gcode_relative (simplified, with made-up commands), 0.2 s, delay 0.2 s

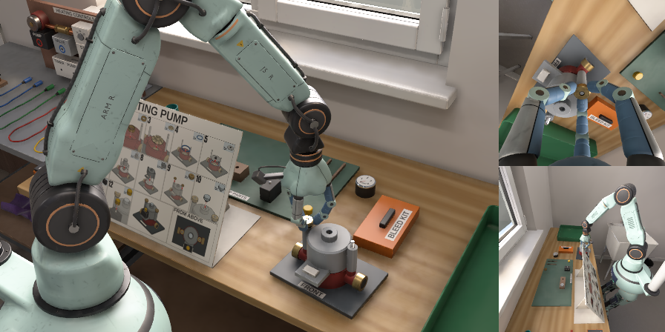R 330 -234 132, 0 0 -100, 99 14 0, 19, tips 0 -18 146, 16 8 147, -15 9 147. Base. Camera -443 -704 936, 63 50 -59, 57 -82 -7

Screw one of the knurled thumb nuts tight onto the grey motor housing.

G91 G1 X-0.5 Y-0.5 Z-0.3 A0.4 B-0.2 C-23.6 S4.7
